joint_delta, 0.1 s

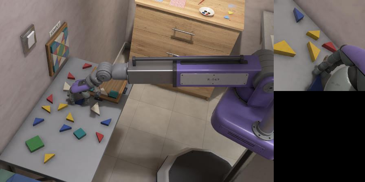R joints -27 78 163 1 -41 -1, 705 348 21, 0 0 -100, 89 46 0, 38, tips 15 20 122, 23 73 123, 6 75 123, -8 31 78, -18 32 70. Torso joints 699. Base. Camera 115 1016 1071, 29 -62 -73, -84 -53 12

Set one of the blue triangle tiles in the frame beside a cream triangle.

R500498501500502499482t500511500i500493500m500489500r500500500l500500500 B500500500
